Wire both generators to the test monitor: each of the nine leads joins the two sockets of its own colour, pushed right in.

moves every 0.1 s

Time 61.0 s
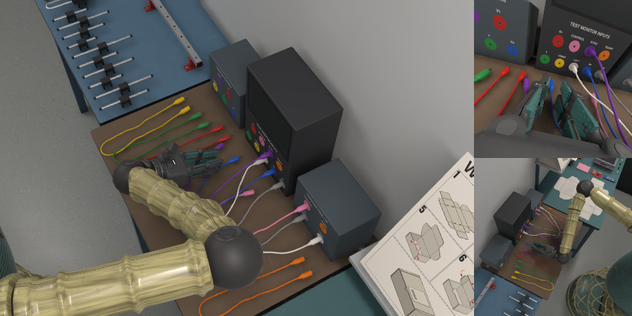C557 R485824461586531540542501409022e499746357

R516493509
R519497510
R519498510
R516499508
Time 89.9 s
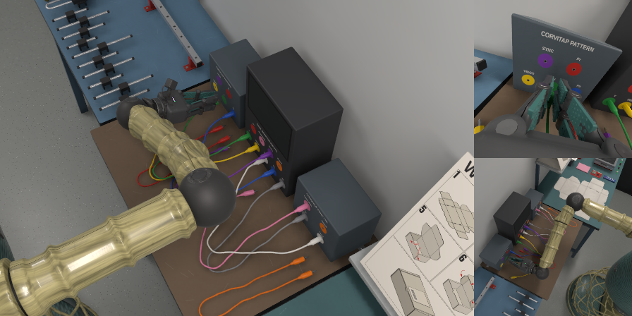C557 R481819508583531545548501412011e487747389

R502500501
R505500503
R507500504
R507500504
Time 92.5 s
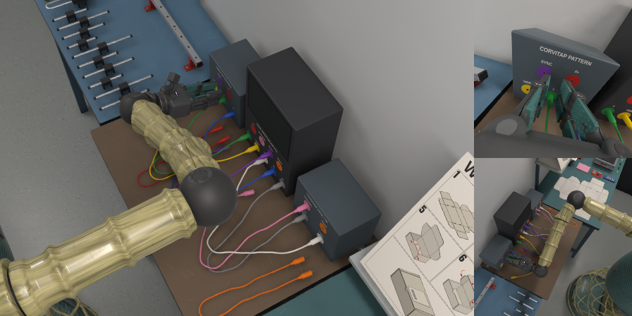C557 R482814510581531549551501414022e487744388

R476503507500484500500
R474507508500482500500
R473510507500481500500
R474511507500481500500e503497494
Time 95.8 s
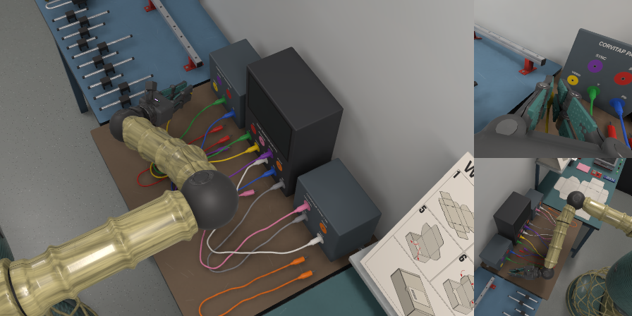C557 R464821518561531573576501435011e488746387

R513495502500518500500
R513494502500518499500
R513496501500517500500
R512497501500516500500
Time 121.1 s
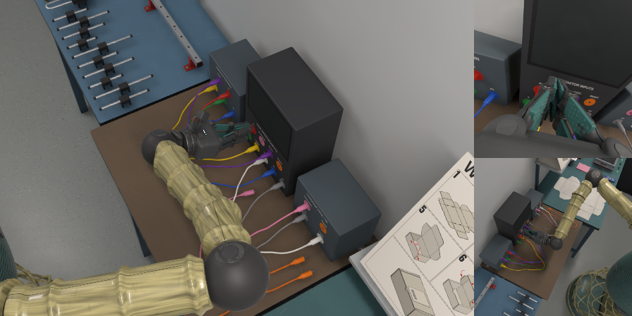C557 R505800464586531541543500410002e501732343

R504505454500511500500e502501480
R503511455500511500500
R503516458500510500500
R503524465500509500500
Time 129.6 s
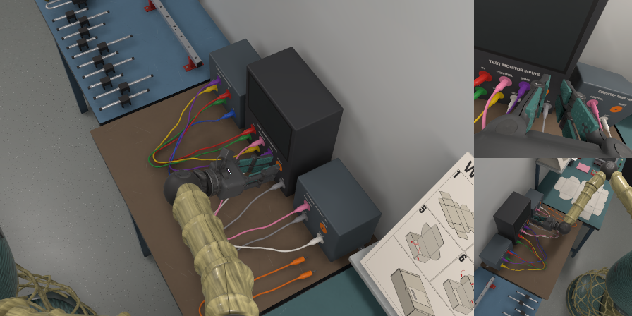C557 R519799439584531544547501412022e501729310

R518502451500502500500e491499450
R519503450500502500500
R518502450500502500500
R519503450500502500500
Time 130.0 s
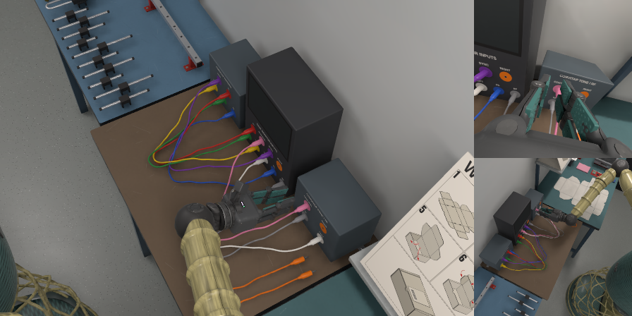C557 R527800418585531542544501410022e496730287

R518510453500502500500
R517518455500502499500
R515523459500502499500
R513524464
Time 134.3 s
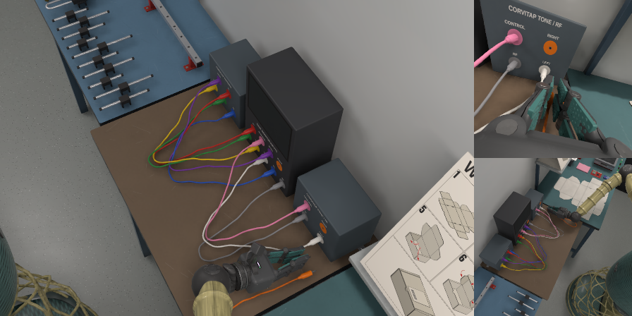C557 R537823391587530540542501409011e488743265

R497471509
R490464522500499500500
R486463532
R484465537500499500500
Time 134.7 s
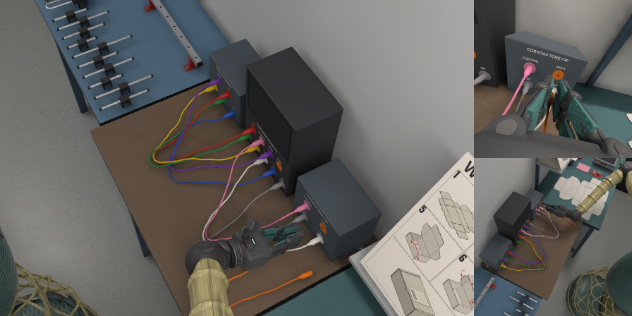C557 R532807401586531541543501410011e489736269

R483468539500498500500
R482479542
R481491546500498500500
R480502548500498500500
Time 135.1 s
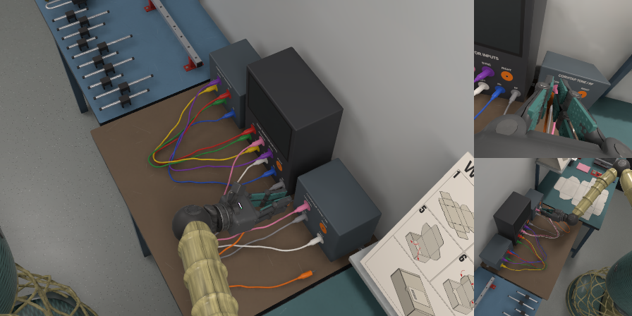C557 R525799419585531543545501411011e495730286

R480508547500498500500
R480510544500497500500
R482508541
R488506533
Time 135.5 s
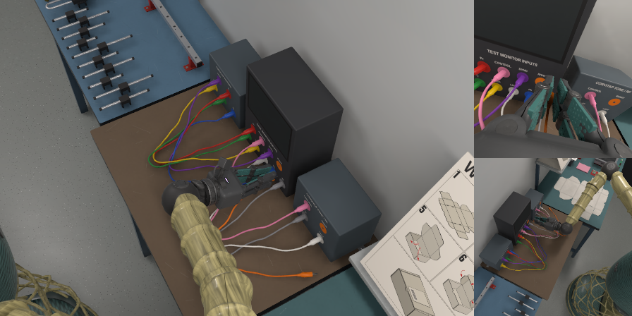C557 R517803438584531545548501412011e500731307

R493505524500499500500
R500502514
R504500508
R504499504
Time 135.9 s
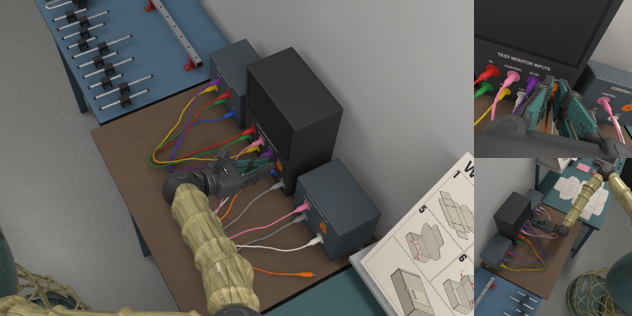C557 R517804443583531546548501412011e501732315

hold
hold
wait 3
R500501500
hold
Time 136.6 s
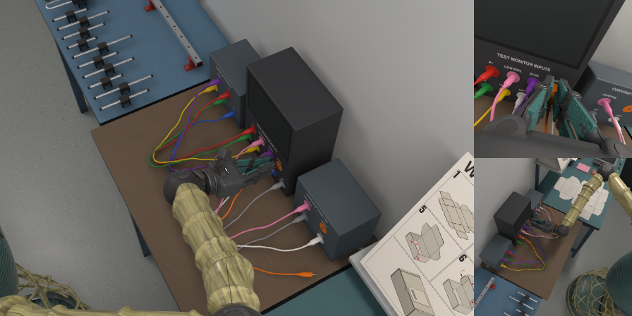C557 R517804443583531546548501412011e501732315

hold
hold
R503499501
R506499503
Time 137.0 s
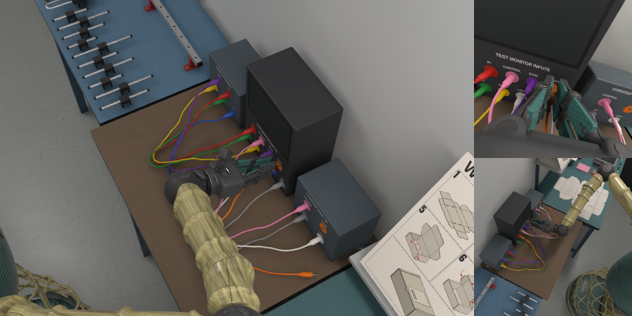C557 R518804444583531546548501412011e501732315

R509500505501499499500
R510500506
R512500507501500498500
R513499507
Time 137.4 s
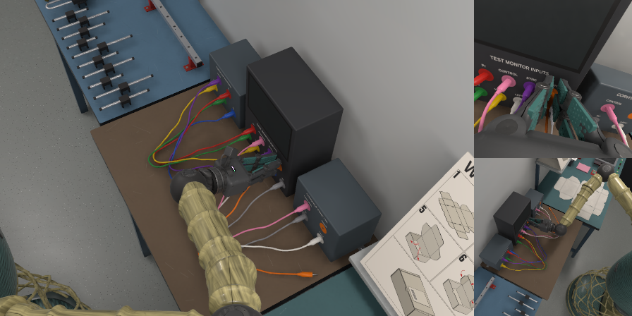C557 R522805446583530547549501413011e502733316

R511499506
R508499504
R504499502501500499500
R500499500500500500500
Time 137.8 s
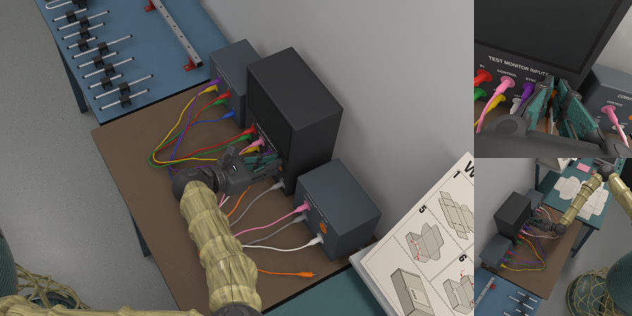C557 R522805446583531547549501413011e501732316

hold
R499499500
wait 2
R500499500500500500511
hold
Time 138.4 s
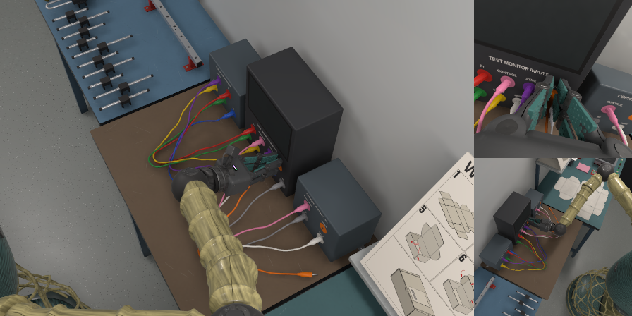C557 R522805446583531547549501413011e501732316

hold
hold
hold
hold
R496491498
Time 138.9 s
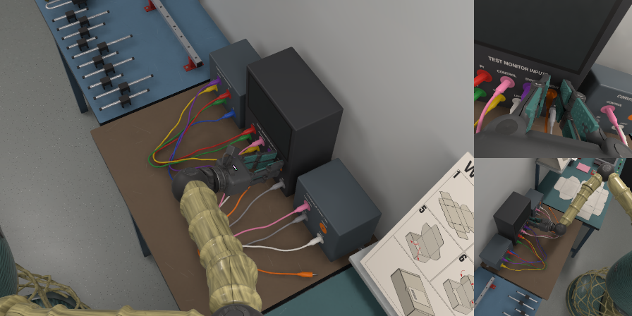C557 R522804446583531547549501413022e501732315

R494483494500501500500
R500486480500505500500
R509496466500509500500
R515501457500511500500
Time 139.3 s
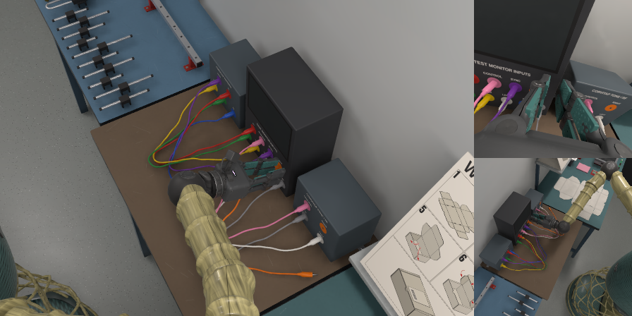C557 R522800437586531541543501410022e500730309

R516501455500512500500
R515501454500512499500
R515501454500512499500
R515505455500513500500e495502476
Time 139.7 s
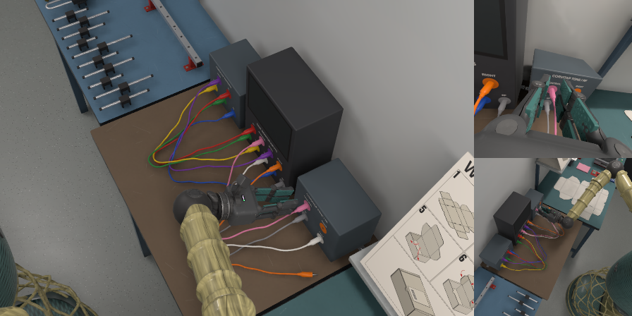C557 R530800415592530524524501403022e498731296

R515511456500512500500e495505480
R513521460500511500500
R512528463500510500500
R512532465500510500500
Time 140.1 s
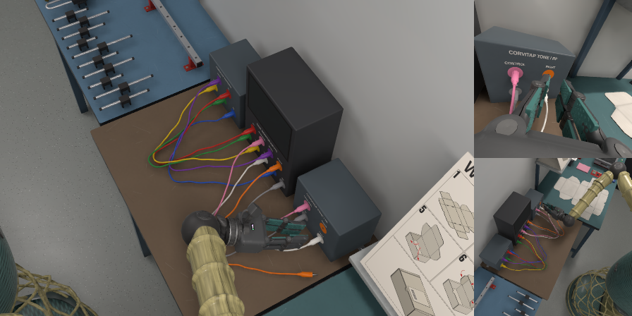C557 R536810397595531509509501400022e497736288

R511531467500509500500
R509526473500508500500
R506521479500506500500
R504516488
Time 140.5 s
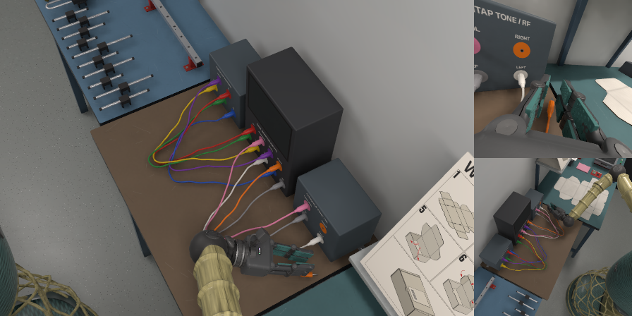C557 R540820387595531500499501400022e496742285

R502511495500502500500
R500505499
hold
hold
hold
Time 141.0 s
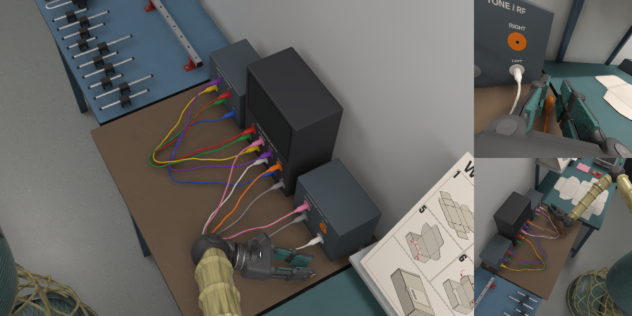C557 R540823386595531498497501400022e496744285

hold
R499503500
R499507499
R499508499
R499506500500501500500
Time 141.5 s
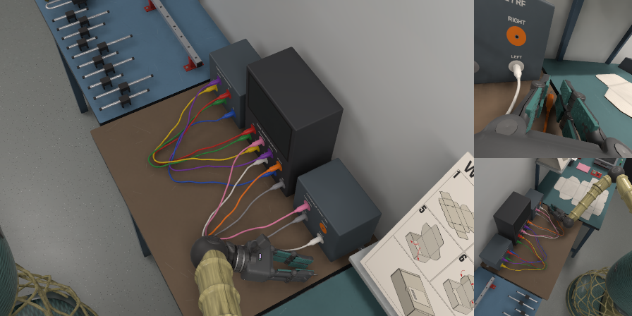C557 R540825385595531498497501400022e496745285

R499503500
hold
hold
R500500500500500500478
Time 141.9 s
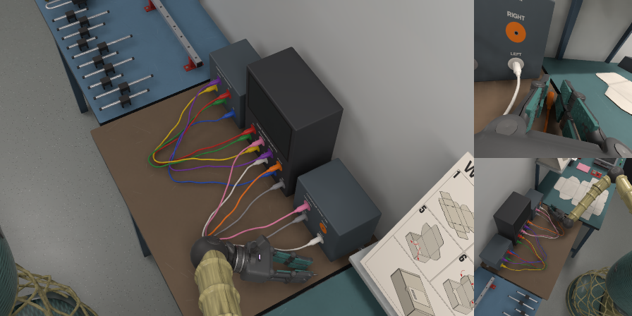C557 R540827385595531497496502400022e497745286

hold
hold
hold
hold
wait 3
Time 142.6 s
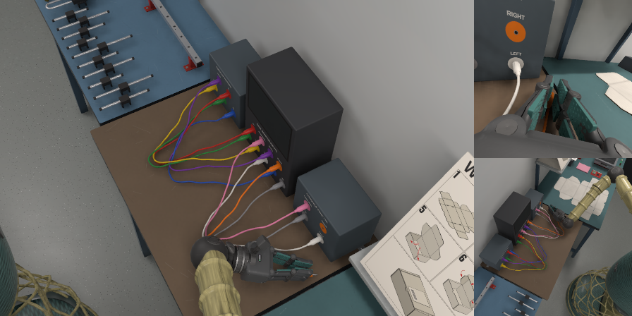C557 R540827385595531497496502400011e497745286

R492491501
R485484501500499499500
R482483504500495499500
R486486508500491500500
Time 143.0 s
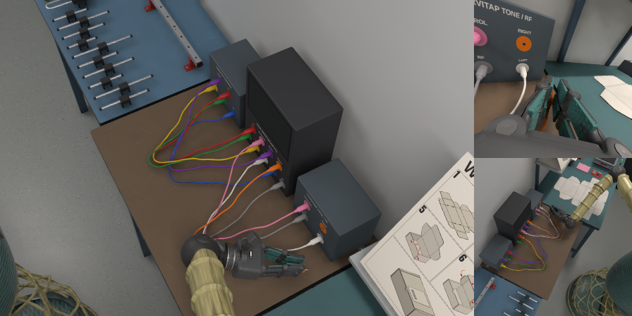C557 R534821386595530502502502400011e496743284

R496484511499487500500
R504480513499483500500
R507479514500481500500
R508478514500481500500
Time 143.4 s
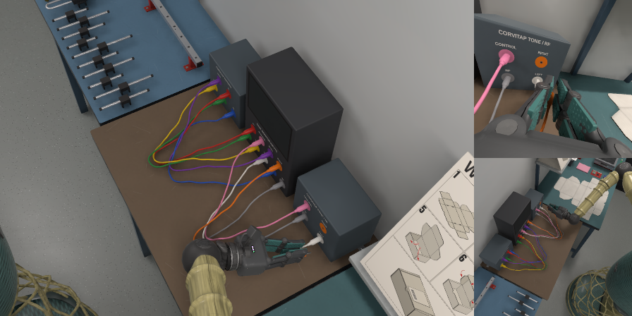C557 R535814391593530521522501403011e492737275

R509480514500481500500
R509481514500482500500
R507484511500486500500
R507488509500490500500
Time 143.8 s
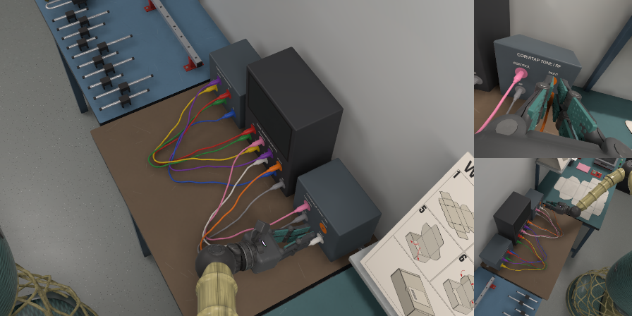C557 R539805397584530545547501412011e487733266

R508494508500494500500
R508497506
R505498503
R502499501
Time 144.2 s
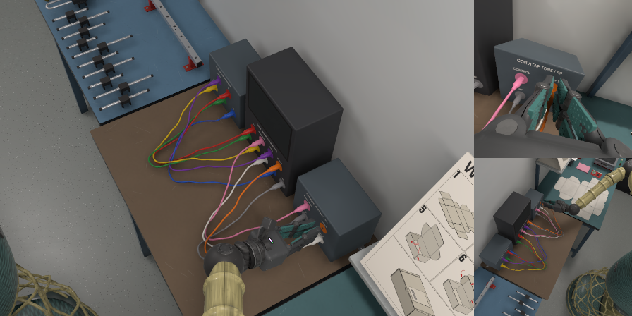C557 R541804399583530548550501413011e487732266

hold
hold
R503500503
R506500505
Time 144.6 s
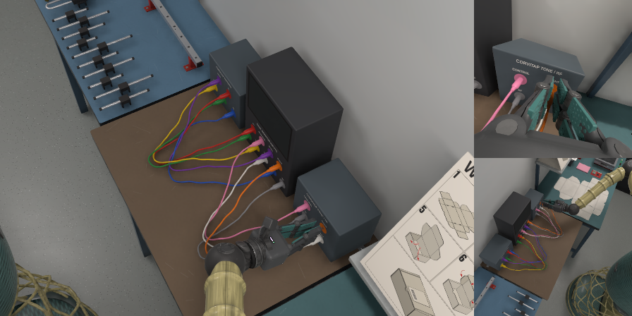C557 R543804400583530548550501413011e487732266

R508500506
R510499506
R512499507501500499500
R512499508501500498500
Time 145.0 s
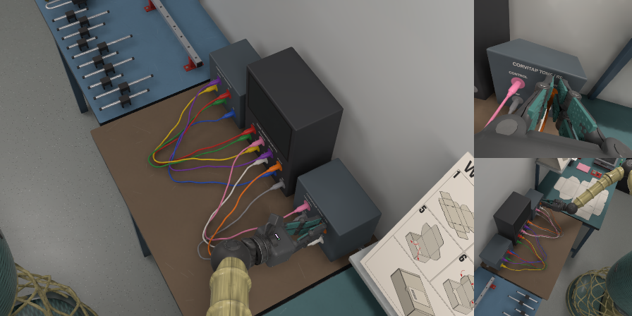C557 R545804402583530547550501413011e488732268

R511499507
hold
R503499502501500499500
R499499500
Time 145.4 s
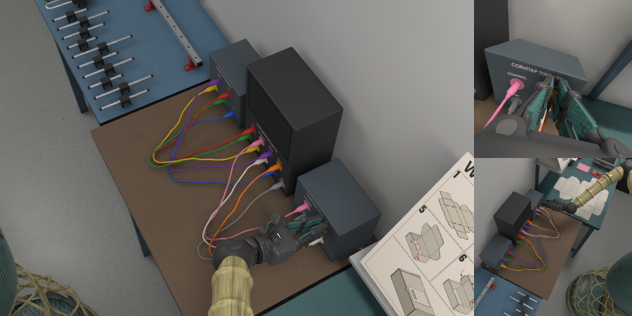C557 R546804402583531547550501413011e488731269

R498499499500500500500
hold
hold
R498499501500499500511
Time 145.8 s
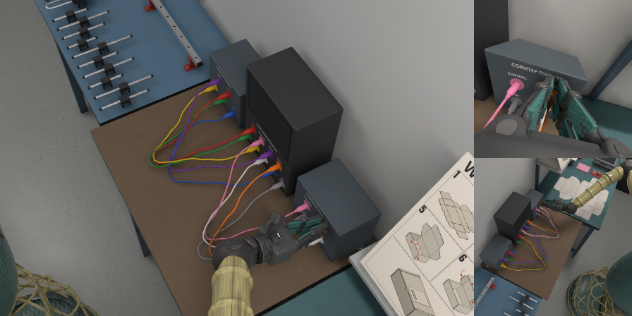C557 R546804402583531547550501413011e488731269

hold
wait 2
R500500500
hold
hold
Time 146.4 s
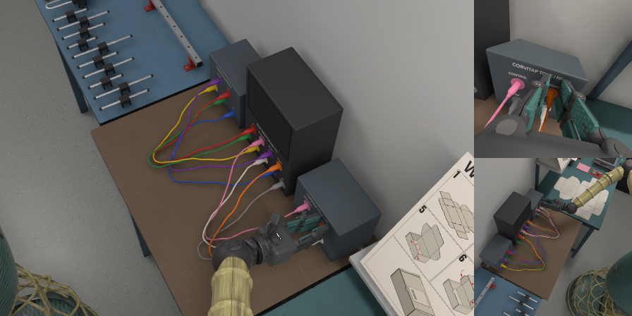C557 R546804402582531548550501414022e488731268

hold
R496492498
R490483495500501500500
R481478492
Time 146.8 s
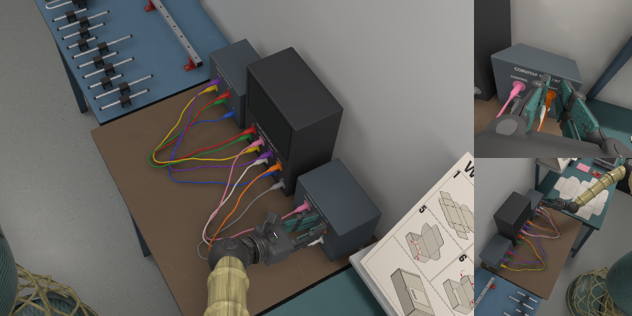C557 R543800400583531547550501413022e487730266

R472478491500501500538
R463481497500501500500
R457486505
R455490511
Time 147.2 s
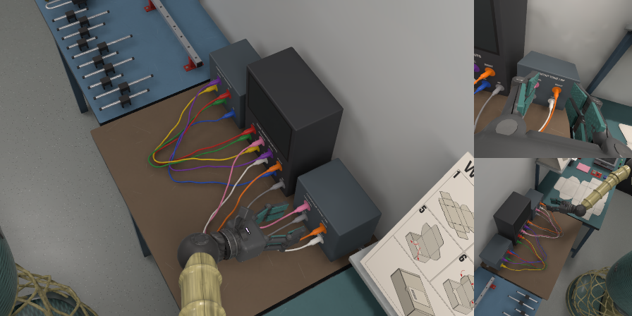C557 R529793399583531547549501413060e484727263

R457492513
R463494511
R470496509
R480498507
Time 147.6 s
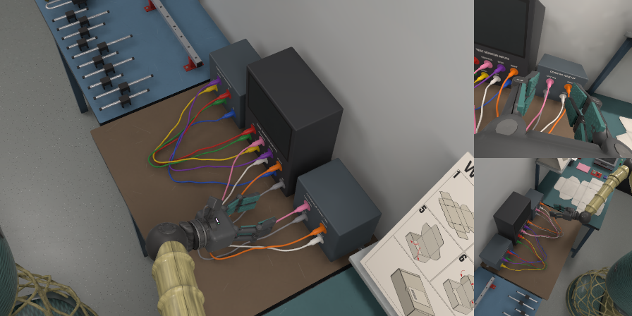C557 R513790403583531547549501413060e487725269

R488498505
R494499502
hold
hold
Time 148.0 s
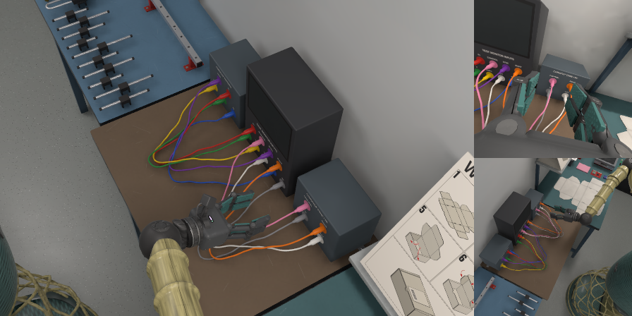C557 R509790404583531547549501413060e488725271

hold
hold
hold
hold
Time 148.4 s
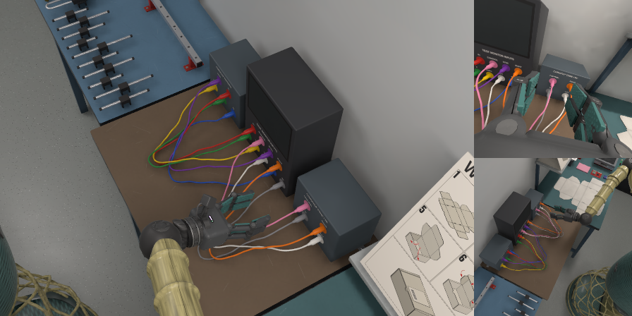C557 R509790404583531547549501413060e488725271

hold
hold
hold
hold
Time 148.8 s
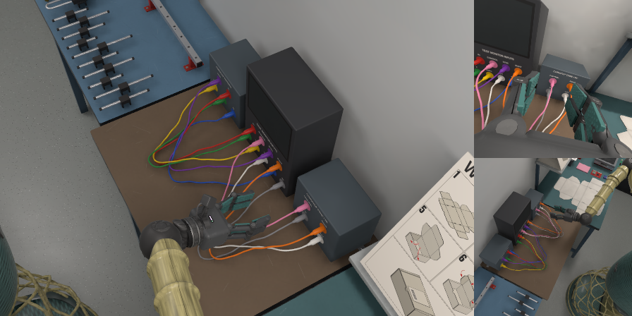C557 R509790404583531547549501413060e488725271

done
